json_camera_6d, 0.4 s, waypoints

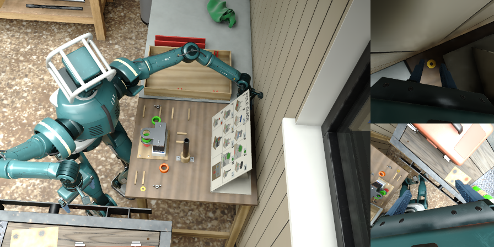R -380 266 1549, -4 54 84, -62 64 -44, 110. L 324 -67 2241, 19 67 72, -62 65 -44, 39. Base. Camera 1871, 4 -54 -84
{"right": {"position": [-0.380, 0.266, 1.549], "rotation": [0.781, 0.540, -0.314, -0.624, 0.645, -0.441], "gripper": 0.110}, "left": {"position": [0.324, -0.067, 2.241], "rotation": [0.758, 0.363, -0.542, -0.624, 0.645, -0.441], "gripper": 0.039}, "base": [0.000, 0.000, 0.000]}

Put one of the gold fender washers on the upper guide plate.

{"right": {"position": [-0.380, 0.267, 1.549], "rotation": [0.781, 0.541, -0.314, -0.624, 0.645, -0.441], "gripper": 0.110}, "left": {"position": [0.330, -0.052, 2.259], "rotation": [0.756, 0.358, -0.548, -0.625, 0.643, -0.442], "gripper": 0.039}, "base": [0.000, 0.000, 0.000]}
